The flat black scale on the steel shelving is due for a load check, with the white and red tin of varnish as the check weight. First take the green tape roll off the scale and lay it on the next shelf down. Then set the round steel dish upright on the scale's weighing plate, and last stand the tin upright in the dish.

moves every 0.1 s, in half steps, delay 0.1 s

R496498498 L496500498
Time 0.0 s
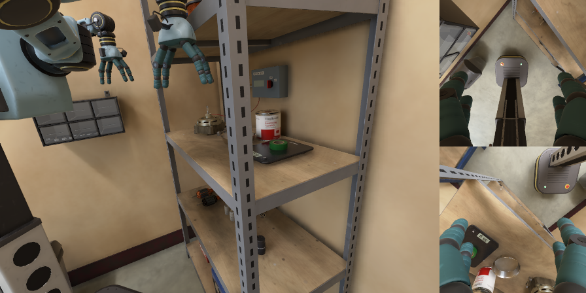C518 R478496385500600500405500533112t519434631i519566631m481566631r481434631e439463322 L387487484500600500595500468112t519566631i519434631m481434631r481566631e312444486

R483488511504496502500
R461470529509488507500
R437452551515478511500
R418436567521470514500 L496498500
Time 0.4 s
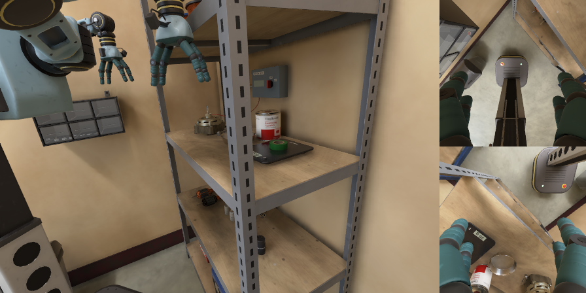C518 R475494387498600503404497529112t519434631i519566631m481566631r481434631e440463323 L387487484500600500595500468112t519566631i519434631m481434631r481566631e312444486

R407428578523466516500e552504525
R400424581527466516500e559502533
R398422583529464517500e563494540
R396422583529464515500e557480539
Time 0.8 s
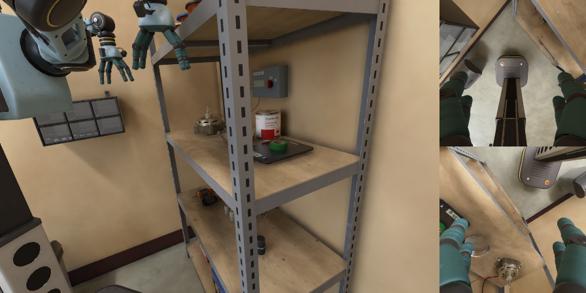C518 R461483400489599514401488511112t519434631i519566631m481566631r481434631e447463326 L387487484500600500595500468112t519566631i519434631m481434631r481566631e312444486

R396422583531464515500e556474545
R396422583531466515500e565478556
R396422583533466513500
R396424583533466513500
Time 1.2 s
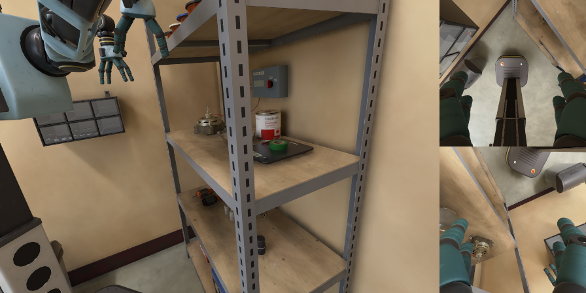C518 R445470414479594526402481490112t519434631i519566631m481566631r481434631e456459333 L387487484500600500595500468112t519566631i519434631m481434631r481566631e312444486

R405430578533468511500
R416438567529472511500
R437452549523480508500e558508590
R459470526
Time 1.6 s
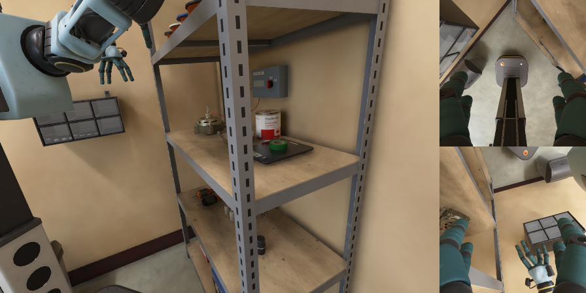C518 R430459427470588537407481469112t519434631i519566631m481566631r481434631e471458352 L387487484500600500595500468112t519566631i519434631m481434631r481566631e312444486

R479484512
hold
hold
hold
